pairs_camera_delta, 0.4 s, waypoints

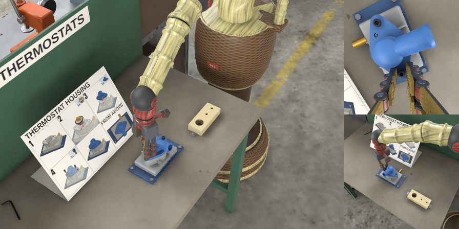R -89 137 1648, 1 68 73, 56 61 -57, 17. Camera 1405, -1 -67 -74

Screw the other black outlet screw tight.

position x=-1 y=+0 z=+0 rotation rx=-0.2 ry=-27.5 rz=-30.0 grip=-17
